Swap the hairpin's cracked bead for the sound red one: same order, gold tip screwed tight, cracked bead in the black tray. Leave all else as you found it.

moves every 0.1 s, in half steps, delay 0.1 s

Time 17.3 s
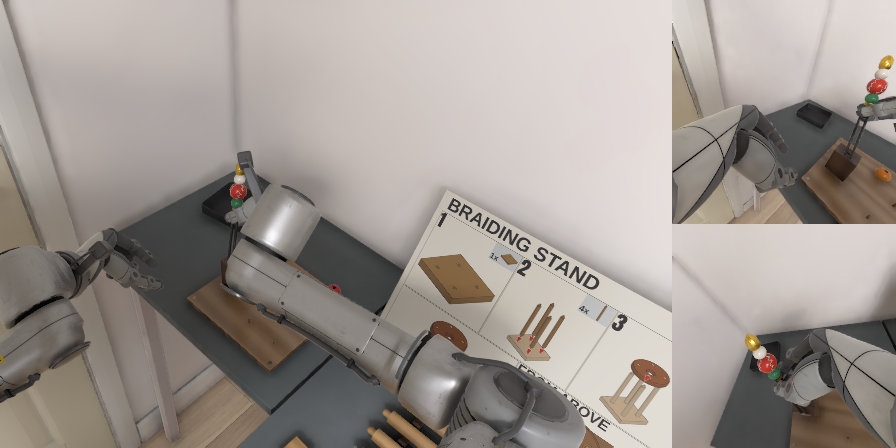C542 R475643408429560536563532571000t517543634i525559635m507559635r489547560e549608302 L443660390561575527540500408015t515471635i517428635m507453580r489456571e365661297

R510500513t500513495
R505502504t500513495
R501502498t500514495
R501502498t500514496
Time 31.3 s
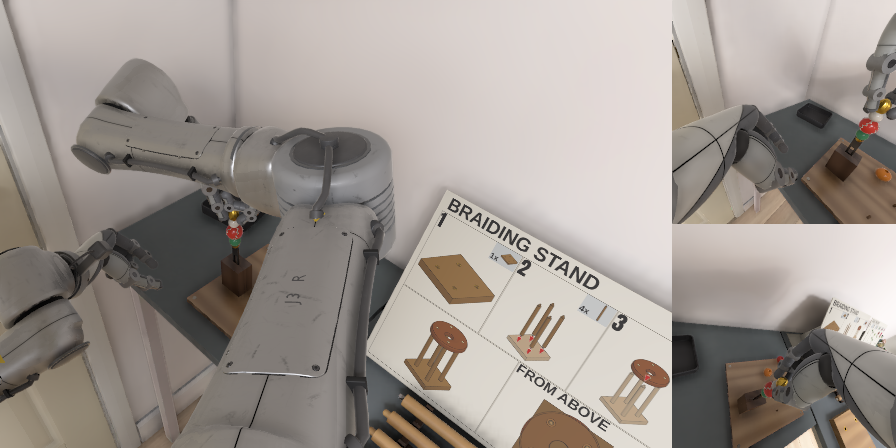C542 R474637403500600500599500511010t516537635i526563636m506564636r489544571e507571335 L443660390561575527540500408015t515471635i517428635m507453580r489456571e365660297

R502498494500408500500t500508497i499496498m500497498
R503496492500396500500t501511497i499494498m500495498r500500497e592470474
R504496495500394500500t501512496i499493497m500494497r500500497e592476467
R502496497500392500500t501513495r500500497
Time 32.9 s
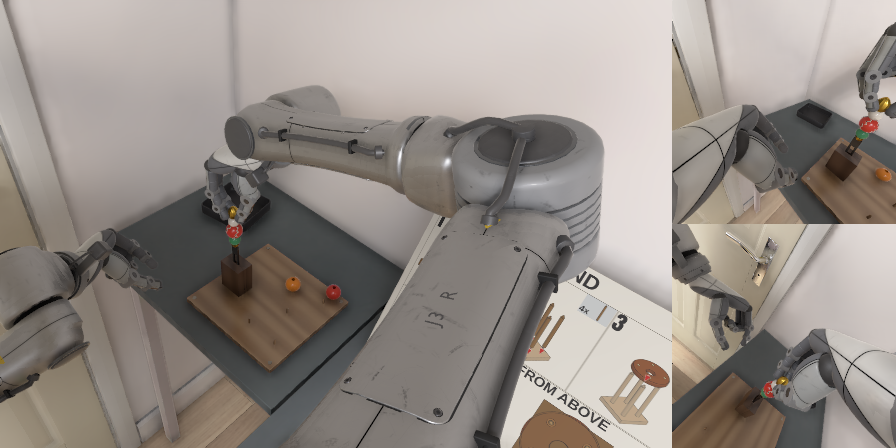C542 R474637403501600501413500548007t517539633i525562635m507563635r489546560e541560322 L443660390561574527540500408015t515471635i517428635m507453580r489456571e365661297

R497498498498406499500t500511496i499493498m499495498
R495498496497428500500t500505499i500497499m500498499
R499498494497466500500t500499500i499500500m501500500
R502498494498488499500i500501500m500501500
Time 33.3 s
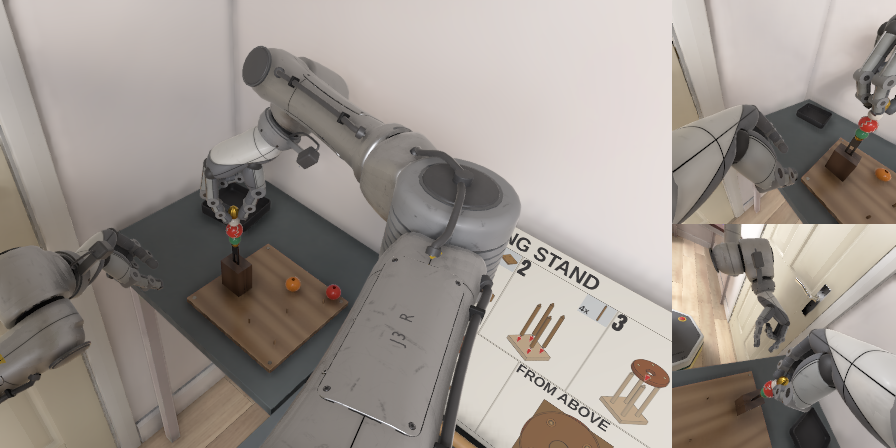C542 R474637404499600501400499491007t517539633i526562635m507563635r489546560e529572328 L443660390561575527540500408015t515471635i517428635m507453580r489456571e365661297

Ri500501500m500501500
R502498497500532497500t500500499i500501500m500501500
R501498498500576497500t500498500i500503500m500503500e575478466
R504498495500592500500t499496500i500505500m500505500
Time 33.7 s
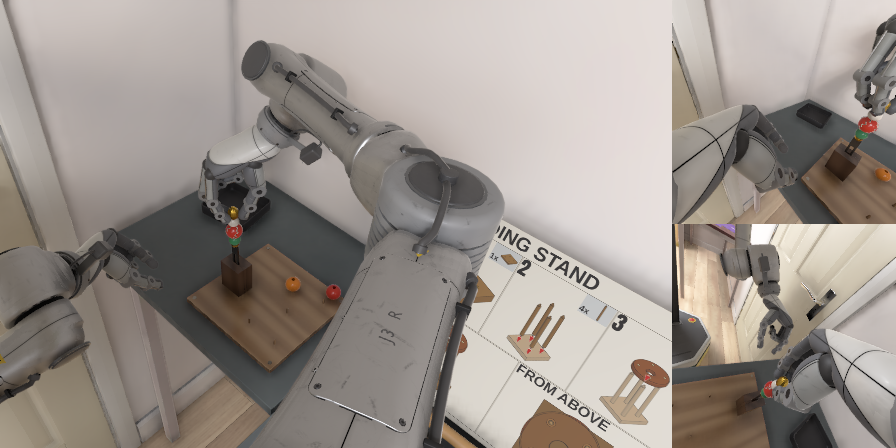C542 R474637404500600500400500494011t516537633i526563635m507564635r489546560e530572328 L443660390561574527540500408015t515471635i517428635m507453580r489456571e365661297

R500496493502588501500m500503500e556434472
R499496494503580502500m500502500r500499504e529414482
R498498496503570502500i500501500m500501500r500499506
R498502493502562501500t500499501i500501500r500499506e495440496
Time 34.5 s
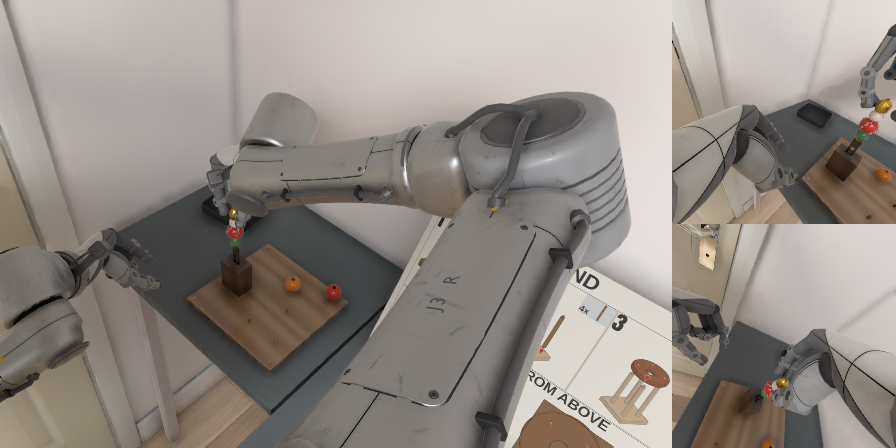C542 R474637403500600499450501587021t516532634i526569635m507569635r489544569e543553320 L443660390561574527540500408015t515471635i517428635m507453580r489456571e365661297

R496496499503604500500e466540525
R496498499503608500500
R496498499501608498500e422516544
R497500498498608499500
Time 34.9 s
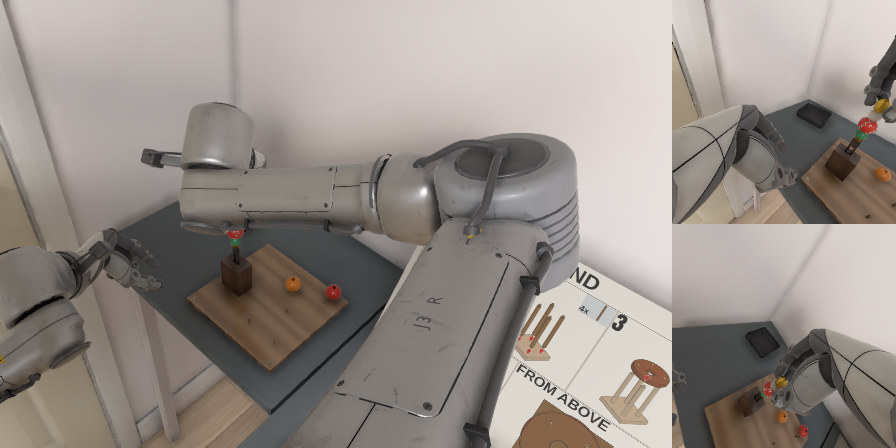C542 R474636403499600501523500597021t515531634i526569635m507569635r489544571e537562324 L443660390561575527540500408015t515471635i517428635m507453580r489456571e365661297

R498498499498606499500e406518539
R500498497498606499500t500503500i500498500m500498500 Le500494500
R498498496498608499500t501505500i500496500m500496500
R496498495497592498500m500496500e404512521
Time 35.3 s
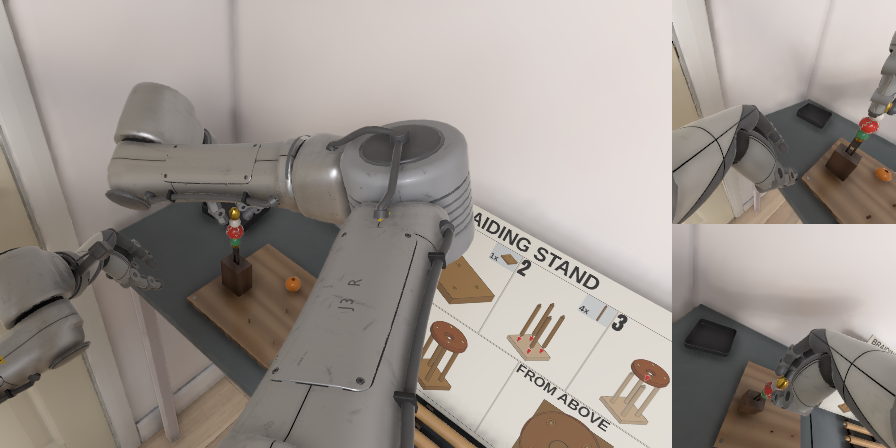C542 R474637403499600501585501552020t515532634i526569635m507569635r489544571e519566332 L443660390561575527540500408015t515471635i517428635m507453580r489456571e365661297

R498502493497552498500t501504500i500496500m500495500
R501496496498520499500t500501500i499500500m500499500e470488507
Rt500506498i499498499m500498499r500500499
Rt501509497i499497499m499497498r500500497
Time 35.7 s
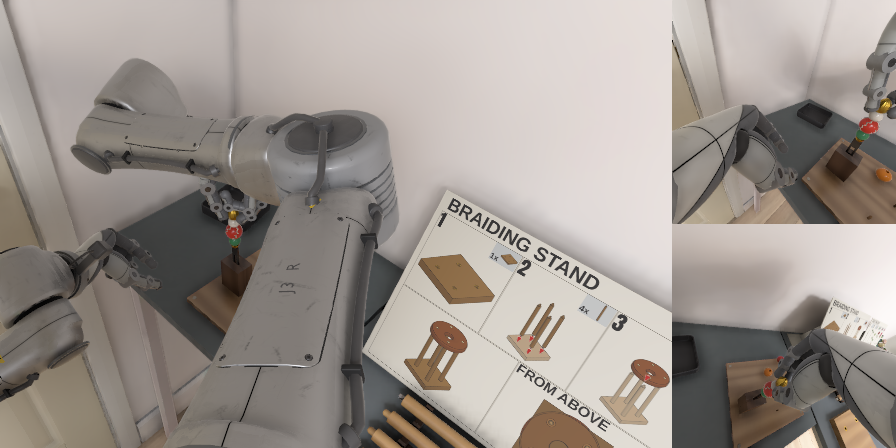C542 R474637403500600501599500511012t516537634i526565635m507564635r489544571e507566335 L442660390561574527540500408015t515471635i517428635m507453580r489456571e365661297

R500498497t500506498
Rt500506498i500496499m500496498r500500497
R500498497500482500500t500508497i500495498m500495498r500500497
R501498496500442500500t500509497r500500497
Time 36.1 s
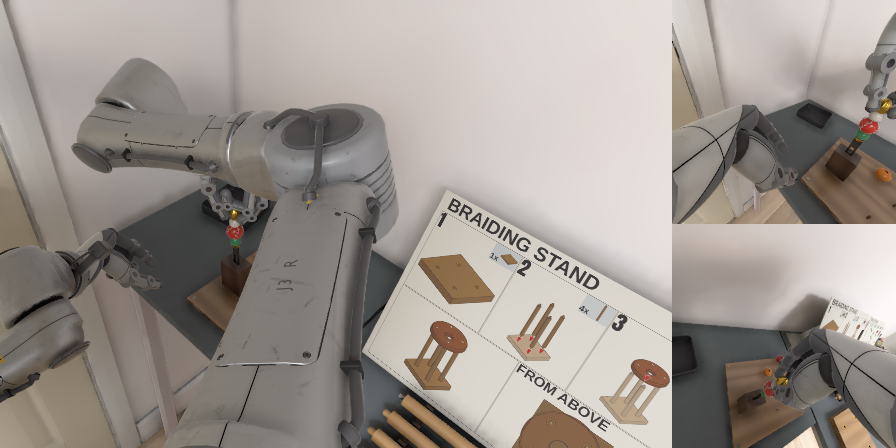C542 R474637403500600500599500510009t517539633i525564635m506564634r489544568e506566336 L443660390561574527540500408015t515471635i517428635m507453580r489456571e365661297

R504496495500410500500t500510497r500500497
R504496495500396500500t500511497i499494499m500495498r500501497e591474475
R502498494500394500500t500513496i498493498m500494498r500501497
R501498496500392500500t500513496r500501497e593480462
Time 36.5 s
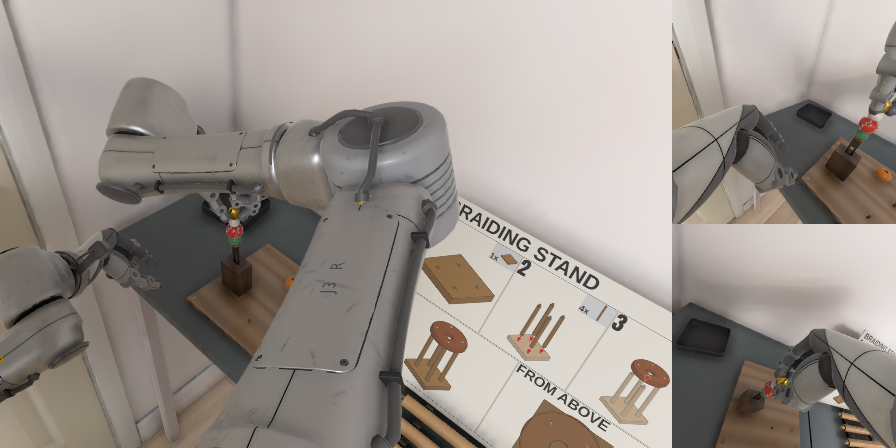C542 R474637403500600500578500562008t517539633i526564635m507563634r489544564e520561332 L443660390561574527540500408015t515471635i517428635m507453580r489456571e365660297

R501498496500392503500t500514495i498492497m500493497
R502498497500394503500t500514495r500501498e578486459
R502498497500394503500t500514495
R501498496499392502500t500514496r500501499e536464475
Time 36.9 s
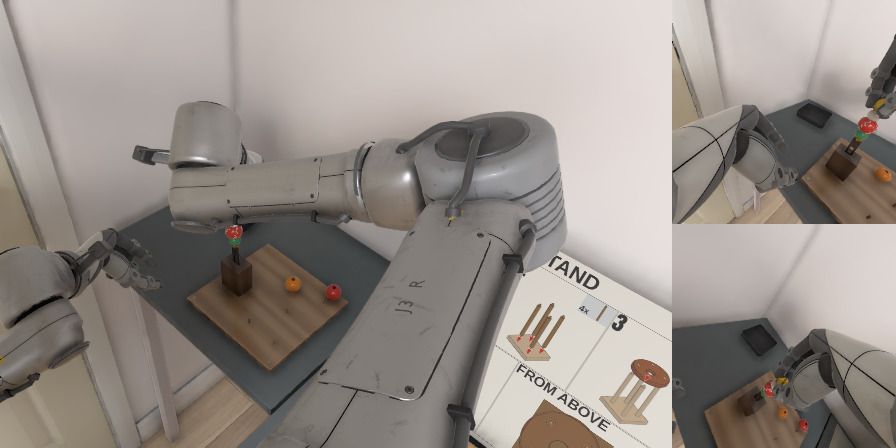C542 R474637403501600500511500599007t517540633i525563635m507563634r489545561e537558324 L443660390561574527540500408015t515471635i517428635m507453580r489456571e365661297

R501498496499402502500t500514496e504444491
R501498498500428503500t500513496e478432503
R501498498500446503500t500514495
R501496498502456501500t500514495i499493498e469466512
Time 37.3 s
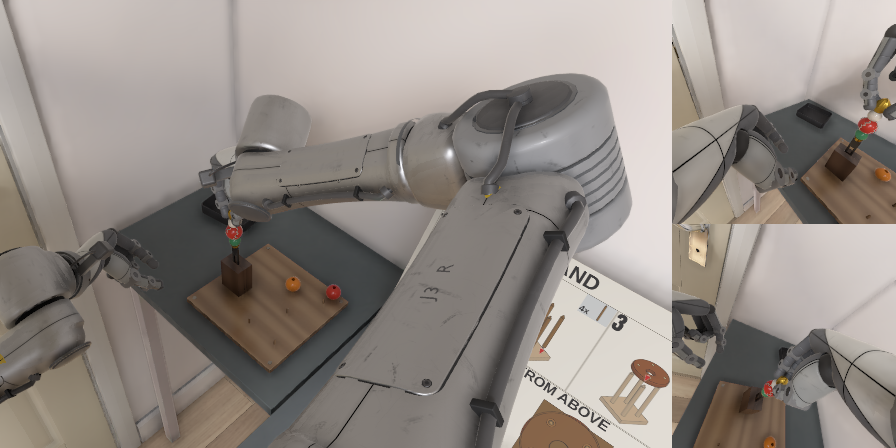C542 R474637403501600500445501584007t517540634i525563635m507563634r489546560e540547322 L443660390561575527540500408015t515471635i517428635m507453580r489456571e365661297

R500496500502458501500t500514495e502526504
R498498499500450500500t500514495e527592500
R500498497498434499500t500514495e527642500
R502498497498424499500t500514495m499494498
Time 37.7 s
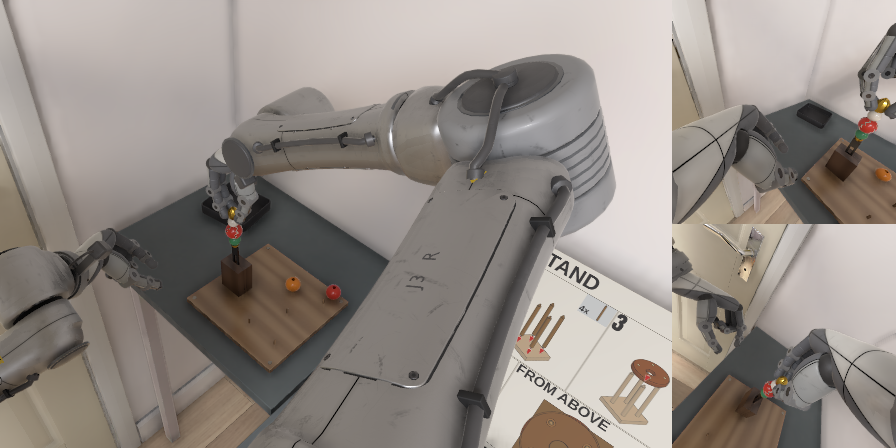C542 R474637403500600501420500560007t517539634i525563635m507562634r489546560e539550322 L443660390561574527540500408015t515471635i517428635m507453580r489456571e365661297

R502498497498412499500t500514495
R498498496498404499500t500512496i499494498m499495498
R496498495499428502500t500505499i500497499m500498499
R499498494497466500500t500499500i500500499m501500500
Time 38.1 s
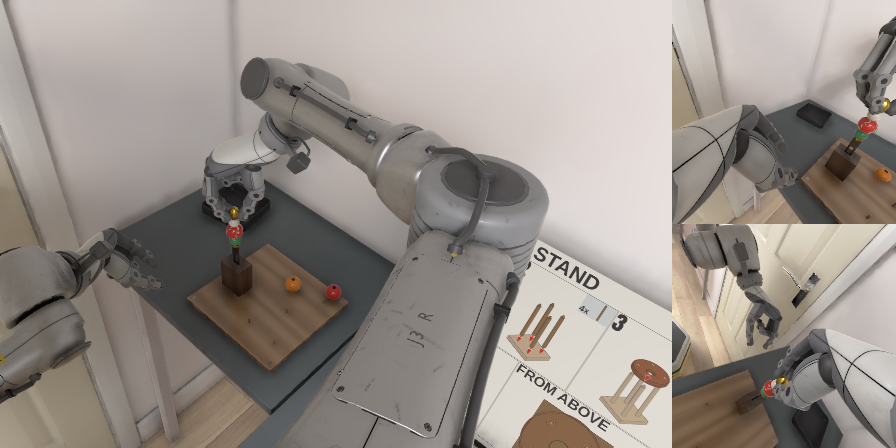C542 R475636404501600501400501501007t517540634i525563635m506562635r489546560e532570327 L443660390561575527540500408015t515471635i517428635m507453580r489456571e365661297

R502498494498488499500i500501500m501501500
Ri500501500
R502498497500532497500t500500499i500501500m500501499e530490487
R502498497500576497500t500498499i500503500m500503499
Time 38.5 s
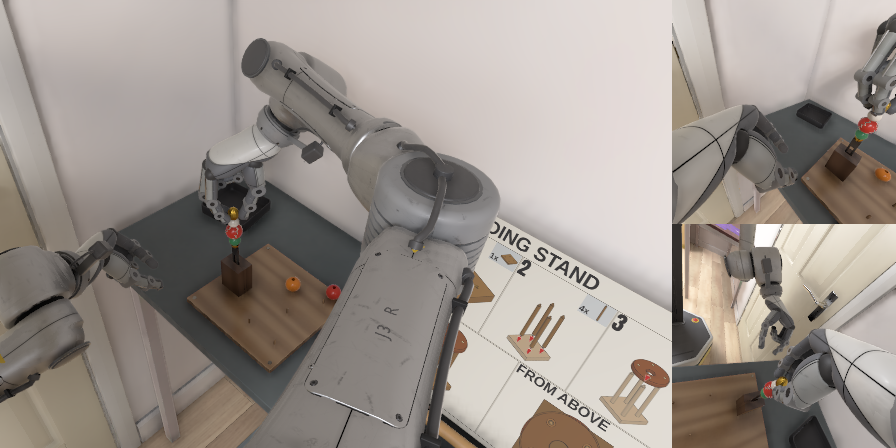C542 R474636403499600500401500485010t516537634i526564635m507564635r489546560e526572329 L443660390561575527540500408015t515471635i517428635m507453580r489456571e365661297

R502498494500592500500t499496500i500505501m500505500e578454463
R500498493502586501500i500504500
R501496496503578502500i500502500r500498504e525416484
R498498496503570502500t500498500r500497507
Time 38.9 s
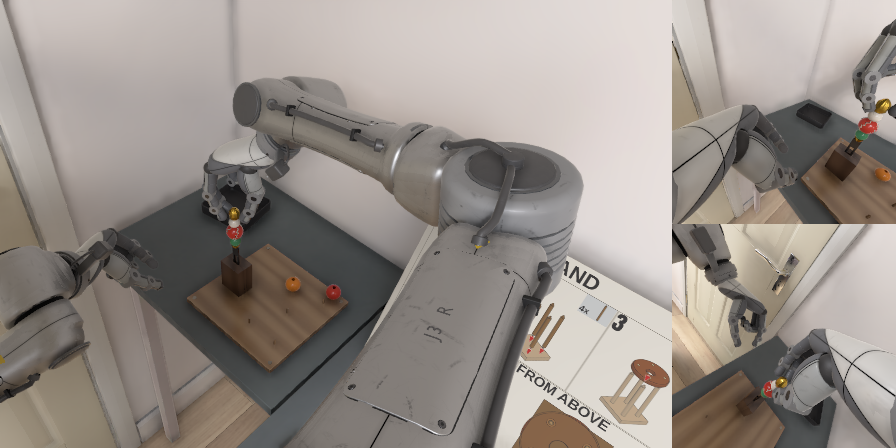C542 R475637403501600499409502542018t516534634i526569635m507568635r489546560e540562323 L443660390561575527540500408015t515471635i517428635m507453580r489456571e365661297

R498498496502562501500r500498508e506460492
R498498493502558501500r500499506
R500500493502568501500r500500504
R499500494502584501500
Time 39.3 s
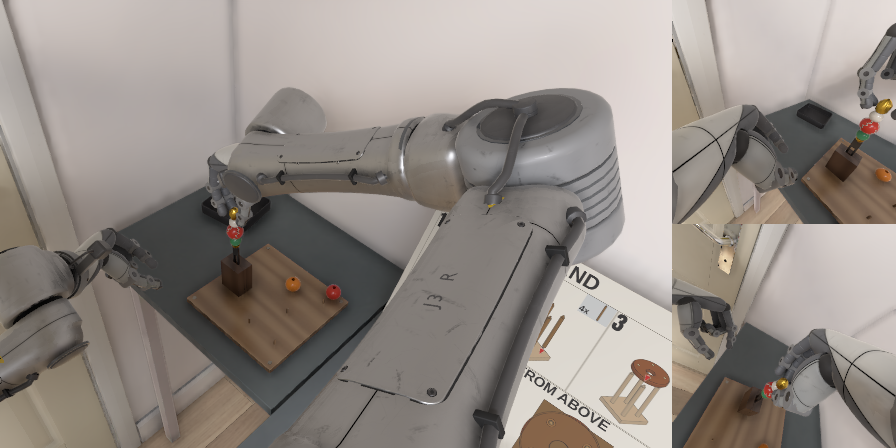C542 R474636403501600499439501580021t516532634i526569635m507569635r489543569e542552321 L442660390561574527540500408015t515471635i517428635m507453580r489456571e365660297

R497498498502598501500m500501501
R496496499503604500500r500500501e462540527
R496498499501606498500
R496498499501606498500e422522544
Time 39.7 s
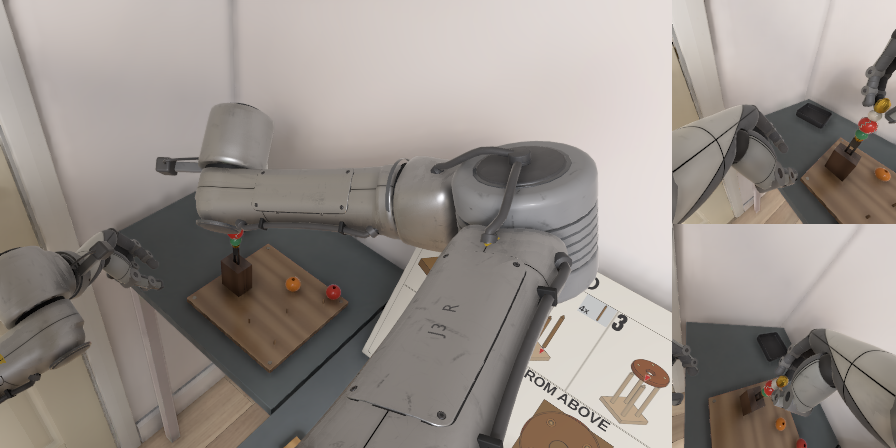C542 R474636403499600500504500600021t516532634i526569635m507570636r489543571e541562322 L443660390561575527540500408015t515471635i517428635m507453580r489456571e365660297

R498498499500606497500 Le500500503
R498498499500606497500
R498496499500606497500t500501501i500498501m500496500
R499500494497606498500t500503501i500496501m500494500e396520529
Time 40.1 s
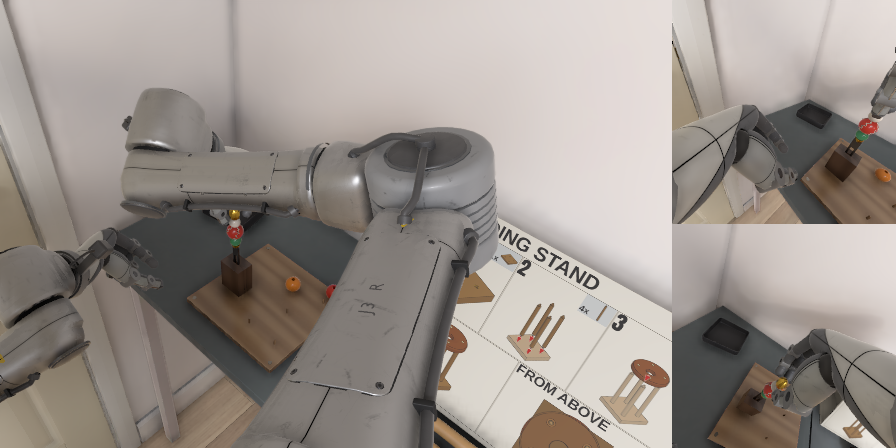C542 R474636403499600501573500568021t516532634i526569635m507570636r489543571e524566331 L443660390561574527540500408015t515471635i517428635m507453580r489456571e365660297

R499498494497588498500t501504501i500495500m500494500e405492524
R498498496500548497500t501505500i500494500m500496500
R501498496500518497500t500504499i500497499m500498499
R502498494500508500500t501508497i499495498m499495497r500500498
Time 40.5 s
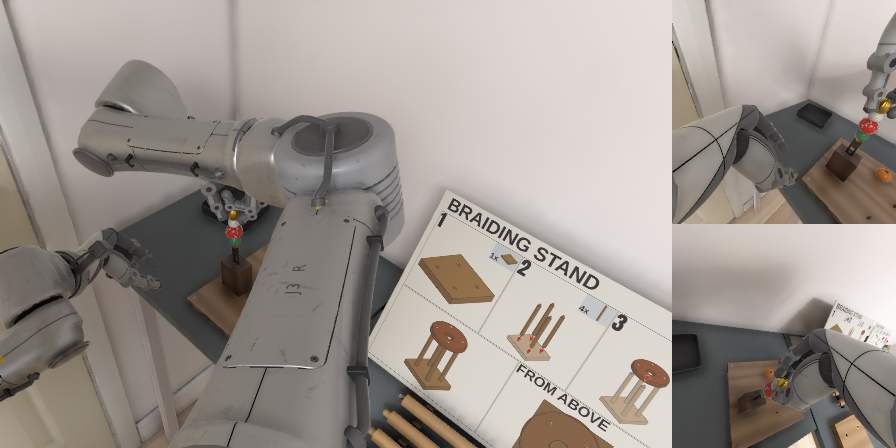C542 R474637403500600501599500514012t516536635i526564636m507564636r489543571e508567335 L442660390561574527540500408015t515471635i517428635m507453580r489456571e365660297

R501496496500484500500t501509497i499495498m499495497r500500497
R500496497500440500500t501509497m499495498r500500497
R502496497500408500500t500510497i499494498m500494498r500500497e583474479
R503496492500396500500t501512496i499493498r500500497
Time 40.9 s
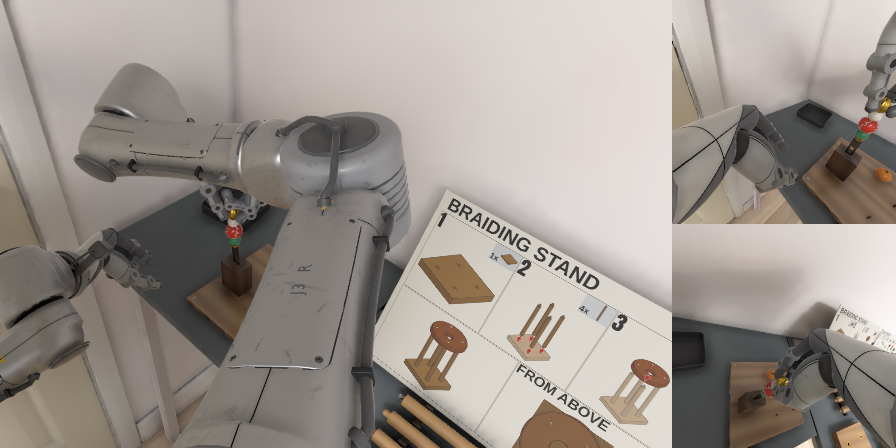C542 R473637403500600500595500530008t517538634i526562635m506563635r489543569e512566334 L442660390561574527540500408015t515471635i517428635m507453580r489456571e365660297

R502496494500394500500t501514495i498493497m500493497r500500497
R501498496499392502500t501514495r500500497
R502498497499392502500t501515495i498492497m500492497r500501497
R504498495499392502500t500514495r500501497e576486459
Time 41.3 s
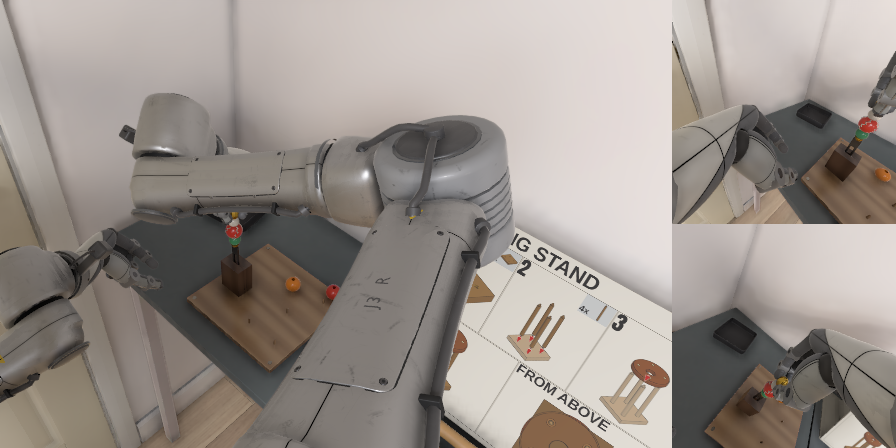C542 R474636403501600500547500588007t517539633i525562635m507562635r489543565e531562328 L443660390561574527540500408015t515471635i517428635m507453580r489456571e365661297

R504498495500392503500t500514495
R501498496500394503500t500515495r500501498
R501498496500402503500t500515495e506446492
R501496498500422503500t500515495r500502499
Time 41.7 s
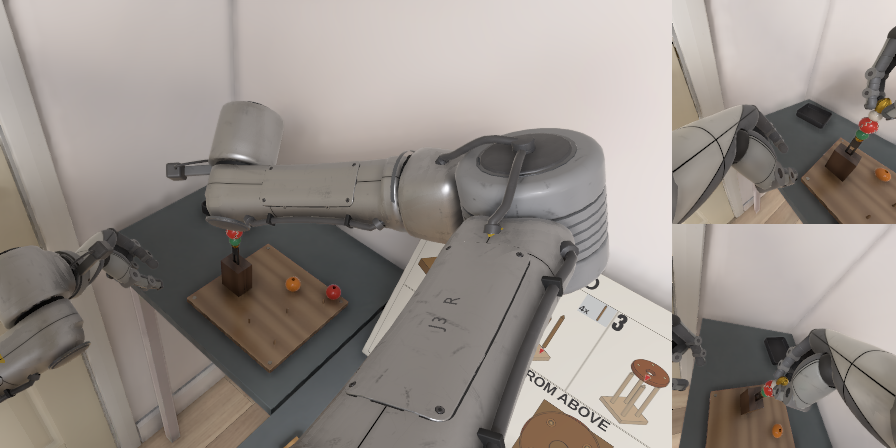C542 R474637403501600499470501595007t517539633i525562635m507562635r489545561e543557321 L443660390561575527540500408015t515471635i517428635m507453580r489456571e365661297

R500496500500436503500t500514495e470452513
R500496500500444500500t500514496m499493497e488508509
R498496499501440498500t500514496e509580504
R501498496500430500500t500514496i499493498e506622505 Le502498501
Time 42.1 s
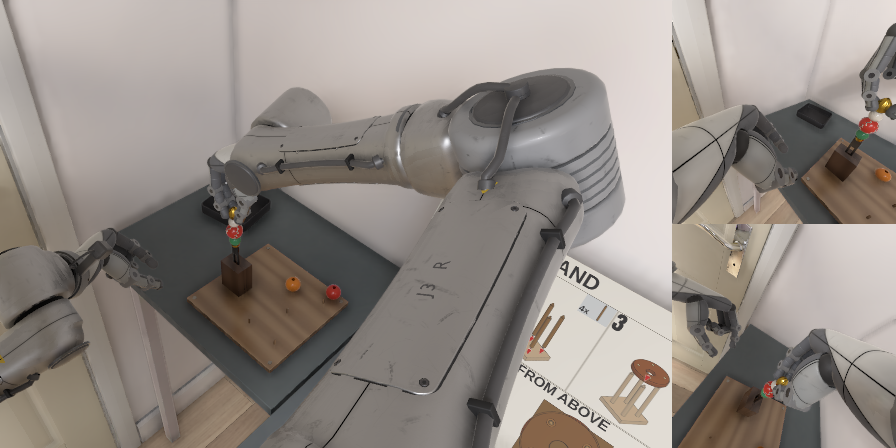C542 R474636403501600500427500568007t517539634i525562635m507562635r489547560e540549322 L442660390561574527540500408015t515471635i517428635m507453580r489456571e365661297

R504498498499422502500t500513495i499494498m500494497e478614513
R501498498498412499500t499511496m500495498
R500498497498406499500t499508497i499495498m500496498
R496498495498432499500t500503499i500498499m500498499
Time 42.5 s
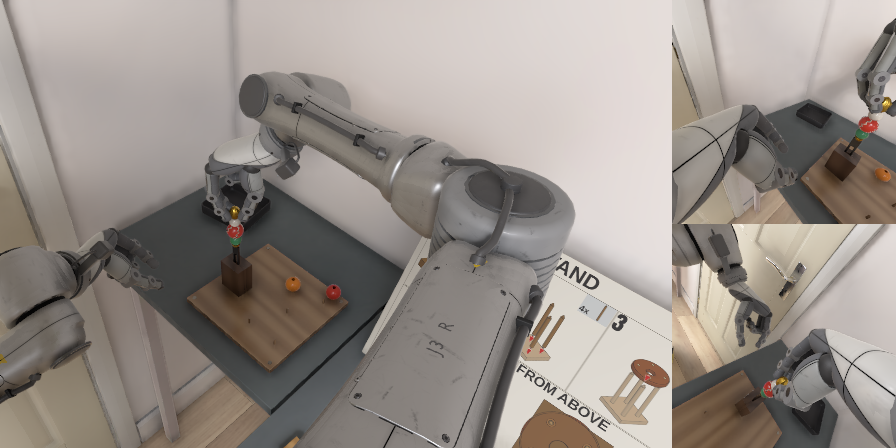C542 R475636403500600501402500518007t517539634i526562635m507562635r489547560e537570324 L443660390561575527540500408015t515471635i517428635m507453580r489456571e365660296

R496498495498468499500t500501500i500501500m499500500
R501496496498488499500t500500501m500501500
R504498495500500500500t500499500i500501500m500501500
R502498497501536498500i500501500m500501500
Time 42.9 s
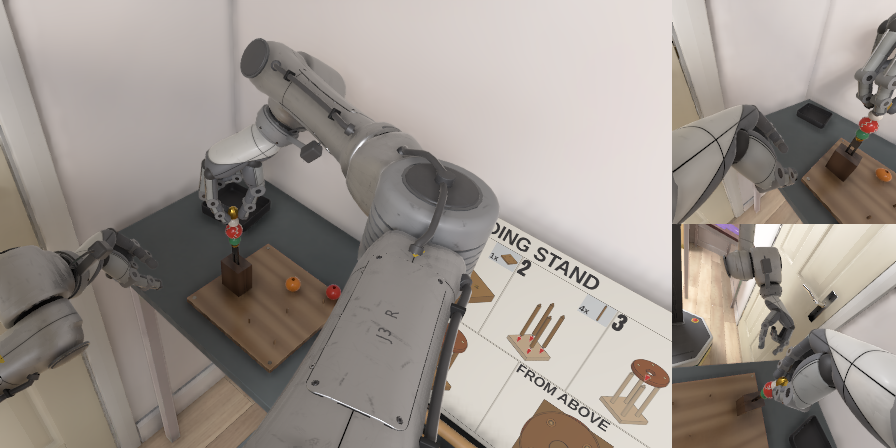C542 R474636403500600500401500485010t516537634i526563635m506563636r489547560e526573329 L443660390561574527540500408015t515471635i517428635m507453580r489456571e365660296

R502498497500578497500t500498499i500503500m500503499e579478464
R504496495500592500500t499495499i500505500m500507499r500499503
R500496493502588501500t499496500i500505500m500505500r500498506e556436472
R498498496503582502500r500497507
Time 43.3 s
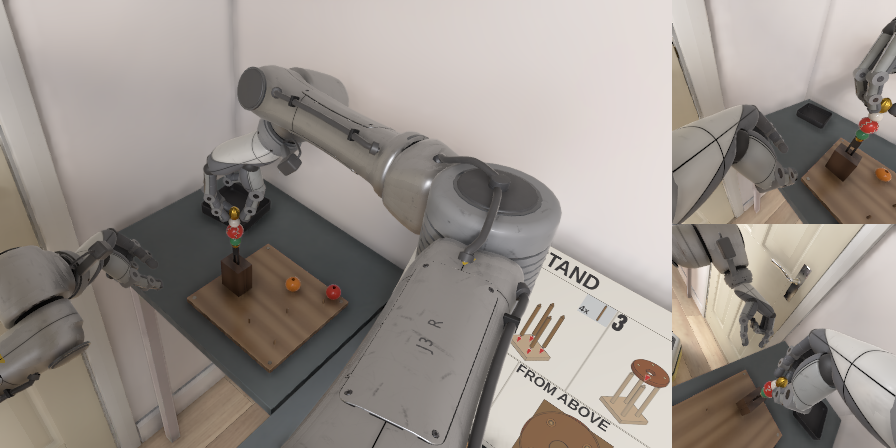C542 R475636403501600499404501529016t516534634i526566635m506567635r489546561e539569323 L443660390561574527540500408015t515471635i517428635m507453580r489456571e365660296

R498498496503574502500r500499506
R496498495502566501500r500499504e504458495
R498498493500566500500r500500503
R496500495502578501500
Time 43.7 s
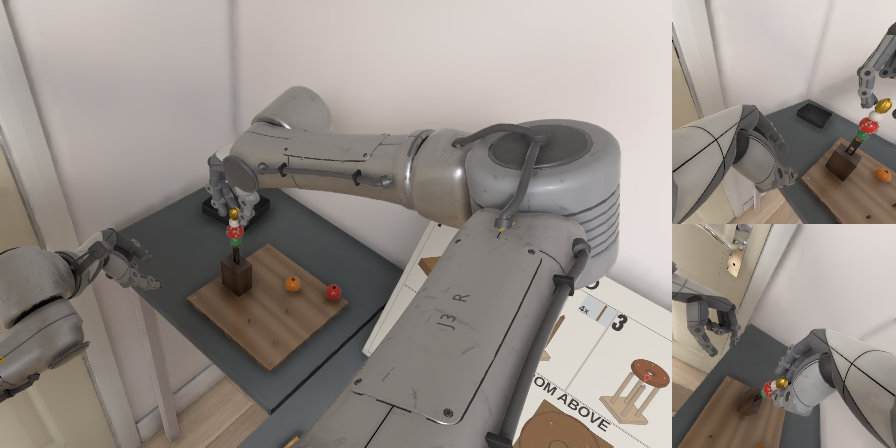C542 R475636403501600499434501575022t515532634i526569635m506570635r489544569e543555320 L443660390561574527540500408015t515471635i517428635m507453580r489456571e365661297

R498498496503594502500
R498498499502602501500e472544521
R497498500503604500500
R496498499501606498500e429524542
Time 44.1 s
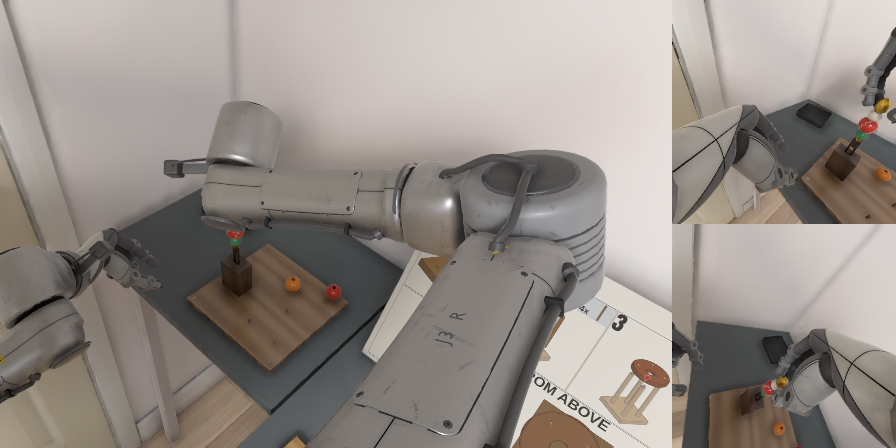C542 R474636403499600499494501600022t515532634i526569635m506570635r489544571e542563321 L443660390561575527540500408015t515471635i517428635m507453580r489456571e365661297

R497500498500608497500
R497498498500606497500e406518542
R497498498498606499500i500499500m501499500
R500498497498606499500t501504500i500496500m501495500e399524532
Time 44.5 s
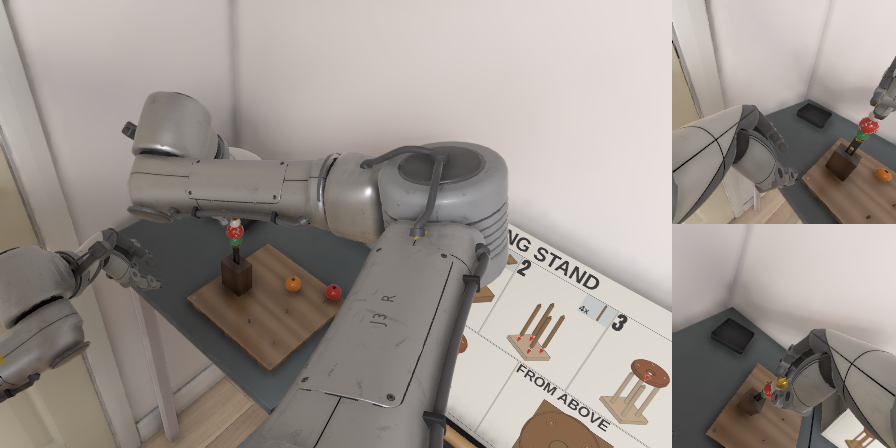C542 R474636403499600501567500575022t515532634i526569635m506570635r489544571e527568329 L443660390561575527540500408015t515471635i517428635m507453580r489456571e365661297

R499500494497602498500m500495500e393504530
R498498496498568496500t501504500i500496500m500495500e421484519
R498498496500530497500t501503500i500496500m500497500e457480510
R502498494498512499500t500503500
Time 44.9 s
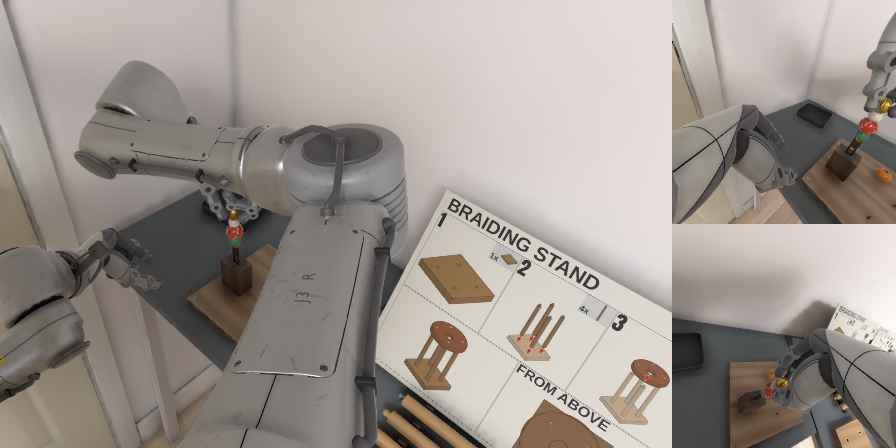C542 R474636403500600501599500517013t516536634i526565635m507564635r489544571e509569335 L442660390561574527540500408015t515471635i517428635m507453580r489456571e365661297

R504496495500506500500t500502499i499499499m500498499e488490503
R501498496t500506498i499499499m499497498r500500497e490488503
Rt500506498
Rt500507498i500497499m500496498r500500497
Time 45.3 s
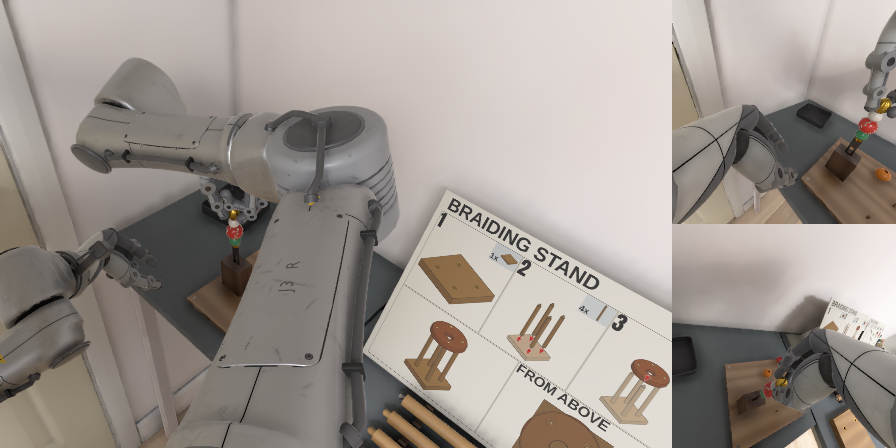C542 R474636403500600501599500511010t516537634i525564635m507563635r489544570e506566336 L443660390561575527540500408015t515471635i517428635m507453580r489456571e365661297

Rt500508498i499495499m500495499r500500497
Rt500509497m500494498r500500497
Rt500509498r500500497
Rt500510497i499494498r500501497
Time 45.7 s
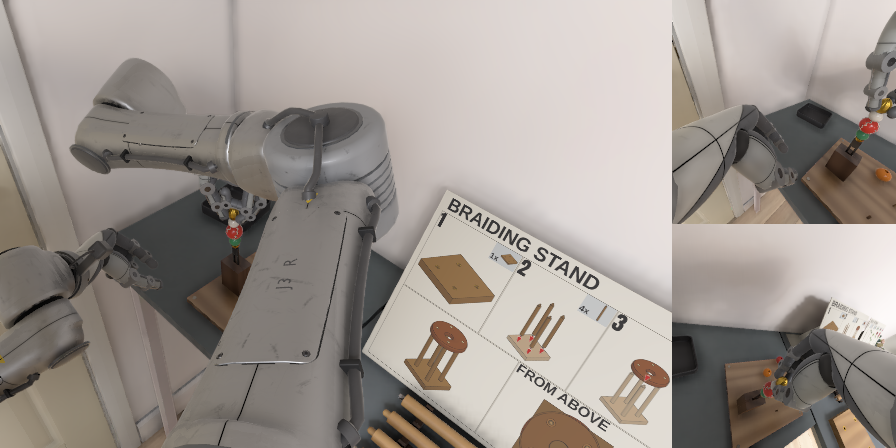C542 R474636403500600501599500511008t517538633i525563635m507563635r489544566e506565336 L443660390561574527540500408015t515471635i517428635m507453580r489456571e365660297

R504498495t500511497m500494498r500501497
Rt500511496r500501497
Rt500511496m500493497
Rt500512496i499494498r500501498
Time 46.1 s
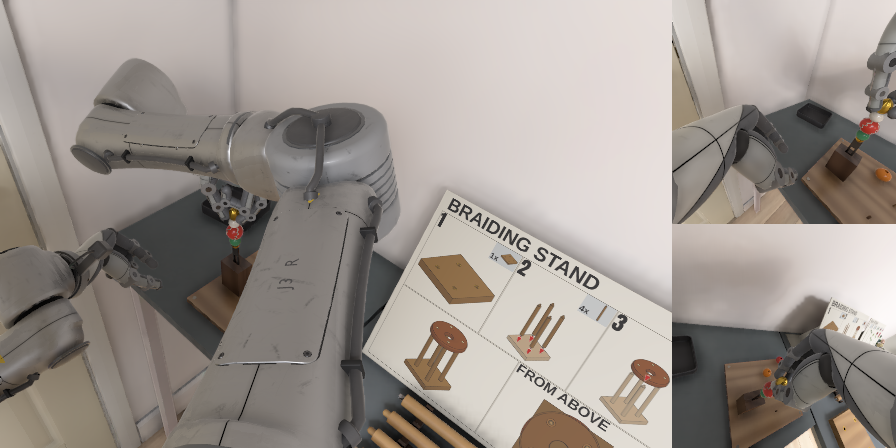C542 R474636403500600501599500511008t517539634i525563635m507562635r489545562e507565336 L442660390561574527540500408015t515471635i517428635m507453580r489456571e365660297

Rt500512496m499493497
R500496497500482500500t500513496r499501499
R500496497499440502500t500513496
R504496495499408502500t500513496i499493498r500501500
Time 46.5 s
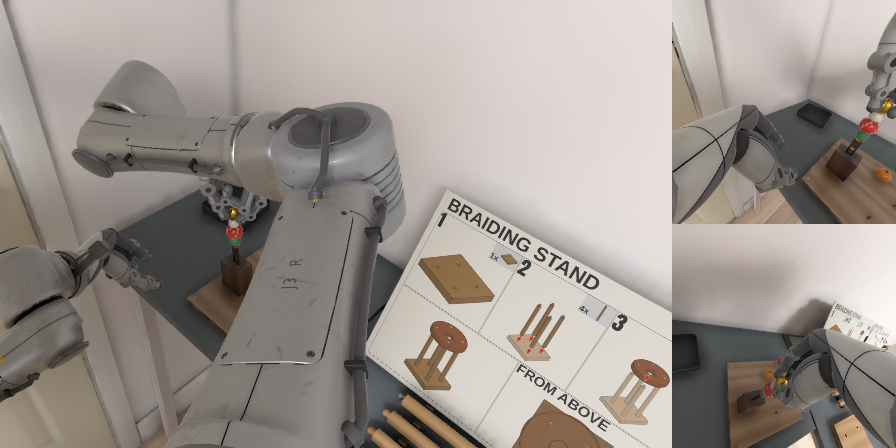C542 R474636403500600500598500522007t517539634i525563635m506562635r489546560e508565335 L442660390561574527540500408015t515471635i517428635m507453580r489456571e365660297

R505498494500396500500t500514495m500492496e592474474
R502498494500394500500t500514495i499492497e588474469
R501498496499394502500t500514495
R501498496500392503500t499514496i498493498m500493497e586486459
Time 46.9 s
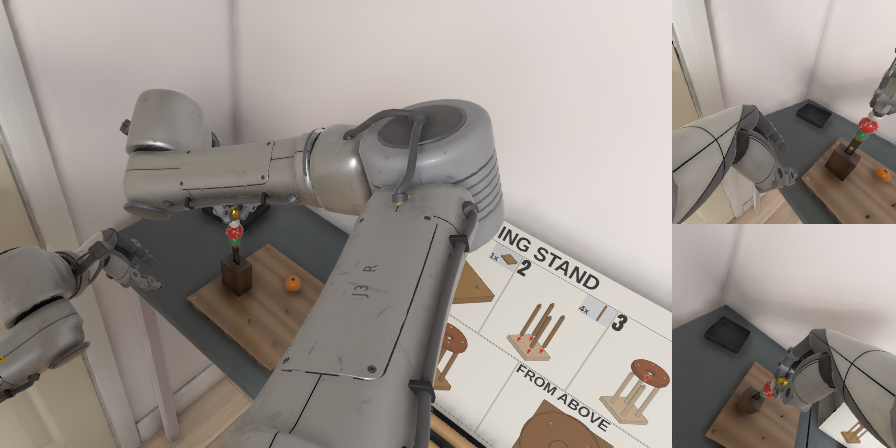C542 R474636403501600499555500583007t517539634i526562635m507562635r489547560e525560330 L443660390561574527540500408015t515471635i517428635m507453580r489456571e365660297

R502498497500392503500t499514495
R502498497500394503500t499514495
R501498496500394503500t499513495m499493497e536468475
R501500496500404503500t499511496i499494497m499494497e500438493
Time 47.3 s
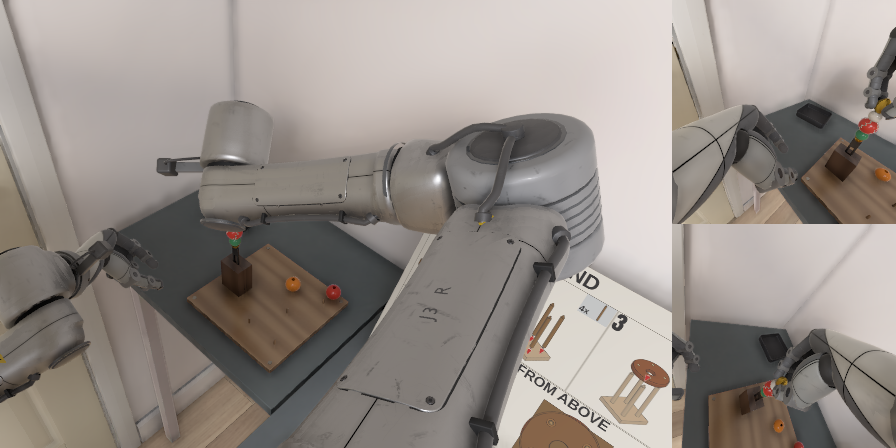C542 R474636403501600499480501598007t517539634i525562635m507562635r489547560e541556322 L443660390561574527540500408015t515471635i517428635m507453580r489456571e365661297

R500498497500426503500t499510497i499494498
R501496498499446502500t499512496
R500496500500454500500t499514495i499493497m500493497e476480509
R500496500502454501500t499514495i499493497e513552502
